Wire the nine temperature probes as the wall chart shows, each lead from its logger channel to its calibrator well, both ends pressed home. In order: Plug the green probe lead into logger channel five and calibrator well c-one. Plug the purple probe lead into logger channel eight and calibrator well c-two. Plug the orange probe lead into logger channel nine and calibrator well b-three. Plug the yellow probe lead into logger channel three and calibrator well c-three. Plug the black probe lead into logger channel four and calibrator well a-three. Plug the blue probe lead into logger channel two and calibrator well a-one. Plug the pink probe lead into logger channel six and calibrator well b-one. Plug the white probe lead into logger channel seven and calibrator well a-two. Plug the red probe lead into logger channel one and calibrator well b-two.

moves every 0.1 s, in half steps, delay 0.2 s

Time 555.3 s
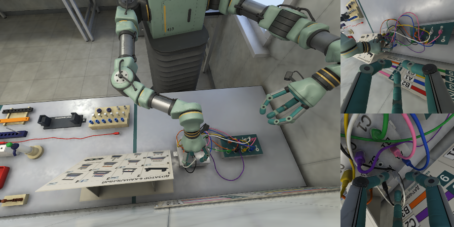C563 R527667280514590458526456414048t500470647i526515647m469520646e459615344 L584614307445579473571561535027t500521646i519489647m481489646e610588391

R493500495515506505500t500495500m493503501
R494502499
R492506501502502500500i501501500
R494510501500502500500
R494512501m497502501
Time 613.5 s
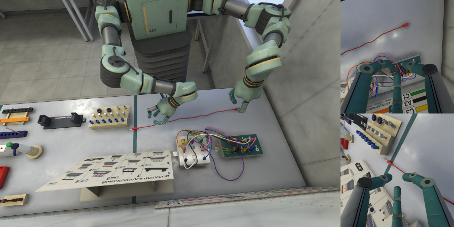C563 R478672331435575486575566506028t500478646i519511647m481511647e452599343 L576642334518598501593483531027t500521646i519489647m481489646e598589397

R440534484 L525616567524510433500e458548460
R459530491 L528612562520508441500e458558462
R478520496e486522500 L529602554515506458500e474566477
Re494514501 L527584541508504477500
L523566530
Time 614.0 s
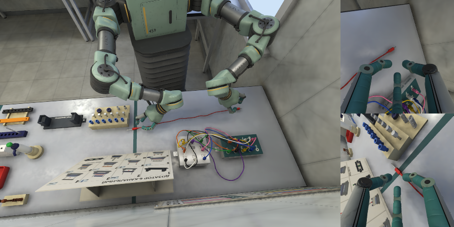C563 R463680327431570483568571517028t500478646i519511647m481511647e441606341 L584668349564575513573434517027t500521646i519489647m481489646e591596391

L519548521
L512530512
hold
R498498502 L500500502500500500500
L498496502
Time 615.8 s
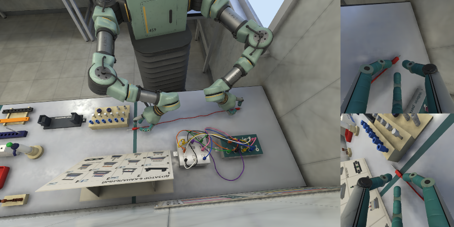C563 R460683326431570482568571518028t500478646i519511647m481511647e438609341 L591683355570571512570429512027t500521646i519489647m481489646e593609392

R476526496 L519528507
R486518498500498498500 L511518504
R492512501t500503500i497498500m503498500 L506512503t500498500i497502500m502501500
R494510501t500505498i492497497m507497497 L504508503t500495498i493503497m507503497
Rt500512495i485493493m515493493 L502508502t500488495i485507493m515507493
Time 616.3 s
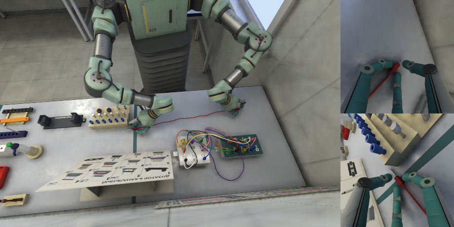C563 R454689324432571480568571520026t500479646i519509646m481509646e432615342 L596689356570571508570429508026t500521646i518491646m482491646e597615397

Rt500518491i478489487m522490487 Lt500482491i479510487m522511487
Rt500518490i478489485m523489485 Lt500482490i478511485m522511485
Rt500513493i478490485m523490485 Li478510486m522510486
Rt500510495 L497498504t500490495i478509486
Ri477492485 Lm522508486
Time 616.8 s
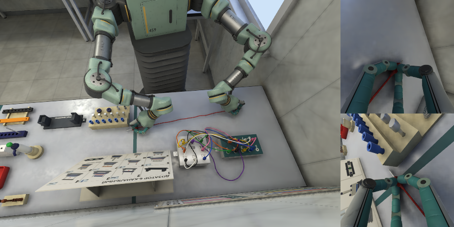C563 R453691324432571481568571520004t500492640i511502643m489502642e431616342 L597691356570571508570429508004t500508640i511498642m489498642e597616398

Rt500508496 Lt500492497i477508485m523508485
Rm523492485
Lm523507484
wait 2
Lt500493496i476507484m524507484
L500498502
R502490502i476493484m524493484 L496490501
R506476503 L494478501
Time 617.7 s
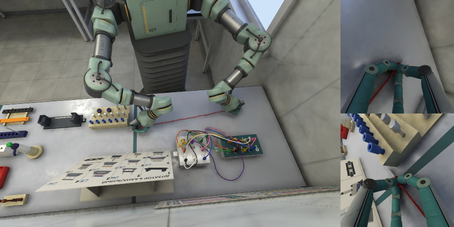C563 R453690324432571480568571520003t500493641i511502643m489502643e431616342 L597690356570570508570429508003t500506640i511498643m489498643e597616397

R514456502e509472495 L490458496
R522436502498502498500t500507496e513458494 L487438492498500502500t500494497
R533418498495508491500 L487420483492492509500
R546402492491516480500i475493484 L491406472485484518500
R558394484486526465500 L497402459475474530500i475506483m525506483e522448516
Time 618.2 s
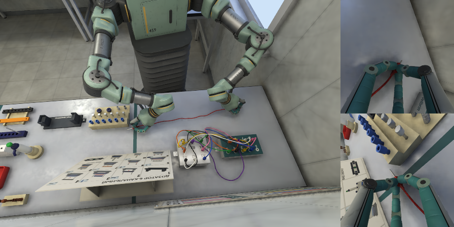C563 R455685324432571481568570520003t500494641i511502643m489502643e432611341 L595685355570571508570430508003t500506640i511498643m489498643e597612397

R569394477482534452500m525493484 L503404450467468537500e526458523
R574398472479540446500 L508412441462462542500e526472525
R581402467479542444500i475494483m525494483 L514416431460460544500
R586406462477542443500 L517422424460460546500t500495497
R588416460480542442500t500506497 L522430421460462544500
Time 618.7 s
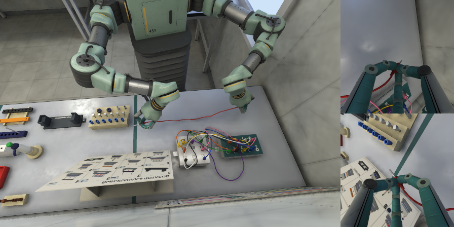C563 R469663320450585484586550497003t500494641i511503643m489503643e431595341 L594665345551586505580450535003t500506640i511497643m489497643e602600400

R593422457478542441500 L522440419460462544500
R595428456478542441500i474494483e512498500 L525444415460462544500m526506483
R599434454477542443500e520510499 L525452413458460543500t500496498i474506482m526506482
R601442455477542443500t500505497 L526460409458462543500
R605456453477540443500i474493482m526493482 L524478407458462543500
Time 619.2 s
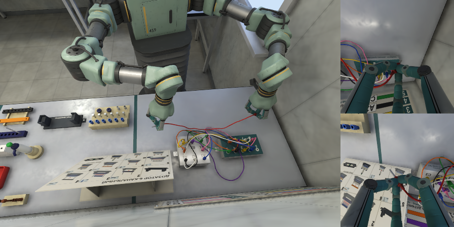C563 R491645311486597479592506462003t500494641i511503643m489503643e431588341 L598651326519597487573494568003t500506640i511497643m489497643e604598402

R607472454477540443500 L524500407460462544500
R605504453477540443500 L523532417460460542500
R597538458477540443500 L518562432460462542500
R575574468480536450500t500504498i473494482 L512584453463466536500t500497499
R552594481482528460500 L507594471471472529500i473506481
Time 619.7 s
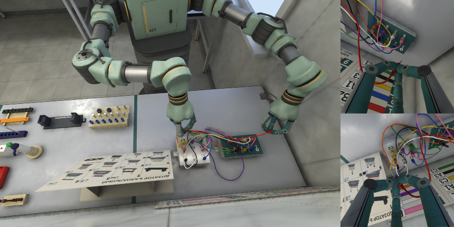C563 R516636299518591462568461438003t500494641i511503643m489503643e438593341 L604647304494591460544538581003t500506641i511497643m489497643e600602398

R528596491490516476500 L500590486481482517500m527506481
R513586496494506489500 L497578495490492508500
R502564498 L494558499
R500546502i473494481m527494481 L496542501
R497524504 L495522503t500497499
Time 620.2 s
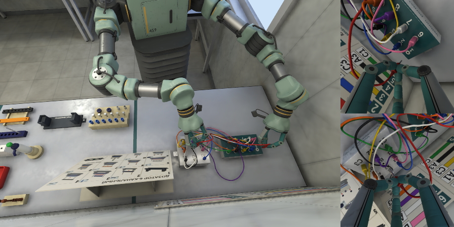C563 R528654293532580449542440432003t500494641i511503643m489503643e441611342 L606667296486580441518561577003t500506641i511497643m489497643e600618401

Rt500503498
R497500504 Lt500498499i472506481
Ri472494481
Rt500503499 L495496503
Li472506480
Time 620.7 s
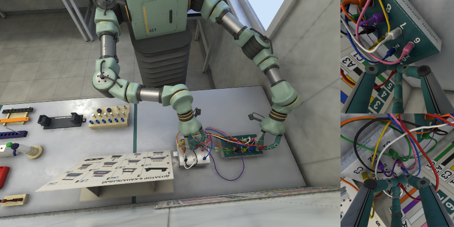C563 R529661293532579448542439433003t500494641i511503643m489503643e441615342 L606673296486579441518561577003t500506641i511497643m489497643e599621401

Lm528506480
L495494503
R495496503i472494480 L493494503
Rm528494481 Lt500499499i472505480
Rt500502499
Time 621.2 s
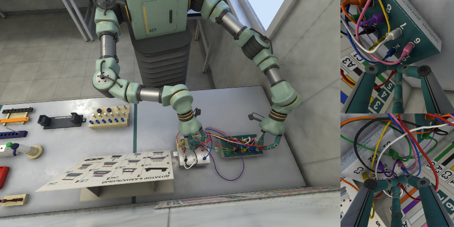C563 R529661293532579448542439433003t500494641i511503643m489503643e441615342 L606673296486579441518561577003t500506641i511497643m489497643e599621400

Rm528494480 Lt500499500
hold
hold
R496502499 L497496506500504500500m528505480
R496506497 L497494506500510500500t500499500
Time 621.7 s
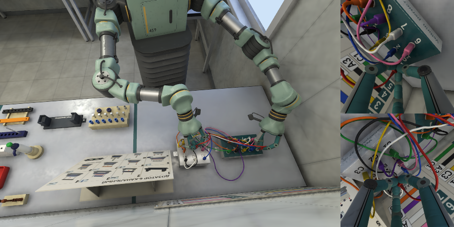C563 R528661293532579448542439433003t500494641i511503643m489503643e441615342 L606673296486579441518561577003t500507641i511497643m489497643e599621400

R494508497 L499494506500514500500
R492504497i471494480 L501494504500516500500
R489500496t500501499 L501496504500514500500
R489498496 L497496504500512500500
L495496505
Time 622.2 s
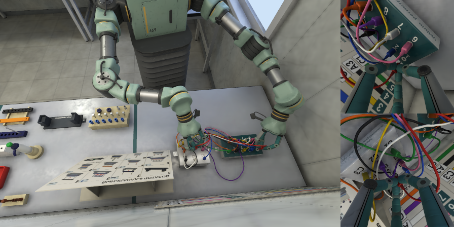C563 R528663292532579448542439433003t500494641i511503643m489503643e441616343 L606672296481579442524561575003t500507641i511497643m489497643e597621399

Rt500501500 Lt500500501
Ri472495480
Li471505480
Ri471495480
hold
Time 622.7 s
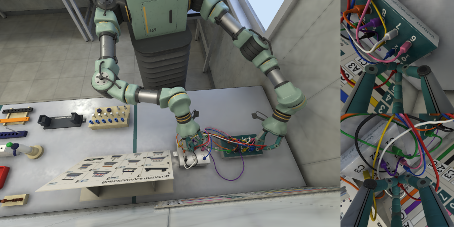C563 R527663292532579448542439433003t500493641i511503643m489503643e440616342 L606673296478579443528561574003t500507642i511497643m489497643e595620397

Rm528495480 Li472504480
hold
L497494506
Lt500501500m528504480
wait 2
Rt500500501 Lm528504481
Li472504481
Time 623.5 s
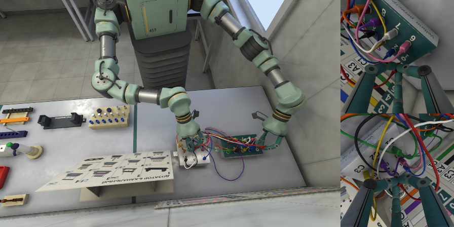C563 R527663292532579448542439433003t500493641i511503643m489503643e440616342 L606672296478579443527561574004t500507641i511497643m489497643e596620397

R497498504 L495498505
R497500506 L497502506
R497502506 L497504506t500501501
L497504506
R498502502 L495504505
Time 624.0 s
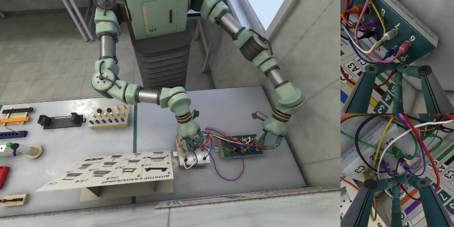C563 R527663292532579448542439433003t500493642i511503643m489503643e440616342 L607673296478579443527561574004t500507641i511497643m489497643e595620397

R498504502 L495504505
R498508502 L495506505
R496510501m529495480 L495508503t500488493i477510485m524510485
R496508501i471496480 L495508503t500487493
Li476510484m524510484
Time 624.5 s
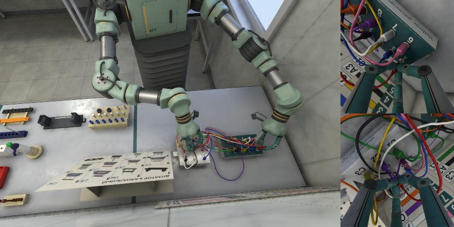C563 R527664292532579448542439433003t500493642i511503643m489503643e440617343 L607675296478579443528561574004t500508642i511497643m489497643e595621397

R498500502m528496480 L495500505
Ri471496481m528496481 Li475511483m525511483
Lt500489493
Rt500499501
R498500502i471496480 L495500505
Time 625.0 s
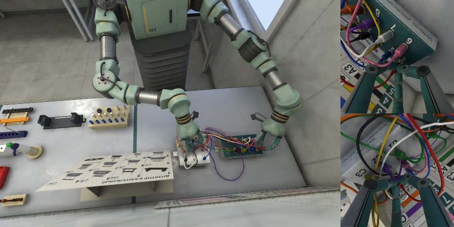C563 R527666292532579448542439433003t500493642i511503643m489503643e440618343 L607676296478579443527561574003t500506641i511497644m489498644e594622396

R498508502 L495506505
R497516504 L495510505
R497520504 L495514505
R497518504i472496481m528496481 L495514505
L495514505500502498500
R498506500 L495508503
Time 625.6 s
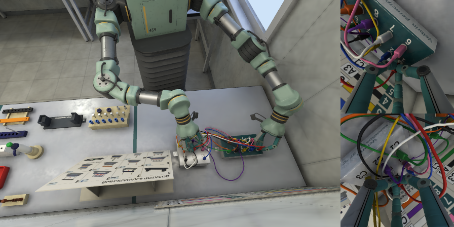C563 R527667292532579448542439433004t500493642i511504643m489504643e440620343 L607677296478579443527561574002t500505641i511498644m489498644e593622396

R498500500t500513492i476488484m524488484 L495500503
R498498500t500511493i478490486m522490486 L495494503t500491495i477509485m522509485
R498498500t500501499i489496495m511496495 Lt500501500i489503494m511503494
Rt500489504i502505502m497505502 Lt500512504i502495501m497495501
Rt500485505i507508503m492508503 Lt500516505i507492502m492492502
